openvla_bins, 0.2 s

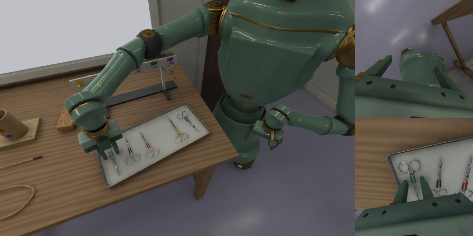R -233 122 550, 0 70 71, 84 -38 38, 31. L 399 119 772, 2 63 78, -86 -39 33, 110. Camera 1299, -2 -63 -78

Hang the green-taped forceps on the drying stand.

128 129 129 128 128 128 0 128 128 128 128 128 128 255
